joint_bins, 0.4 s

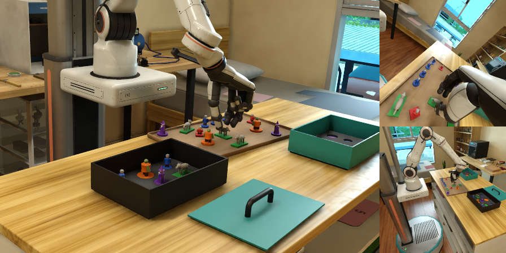R joints 13 26 115 -113 -68 67, 517 38 904, 0 4 -100, 7 100 4, 28, tips 21 42 176, 34 91 178, 9 91 178, -14 57 93, -31 55 84. Torso joints 559. Base. Camera 1317 -1050 1314, -62 72 -31, 74 67 6

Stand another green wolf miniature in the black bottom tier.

128 134 128 129 132 122 53 128 128 128 128 128 128 128 128 128 128 128 128 128 128 128 128 128 128 128
